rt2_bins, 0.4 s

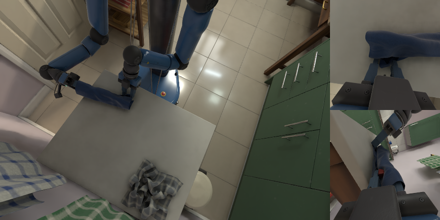R 467 -120 815, -5 100 1, 14 -1 99, 28. L 389 55 797, 41 0 -91, -1 -100 0, 34. Base. Camera 606 305 1521, -30 -6 -95, -44 89 8

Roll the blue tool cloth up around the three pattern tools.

0 128 128 128 128 128 128 191 128 129 127 128 128 128 197 128 128 128
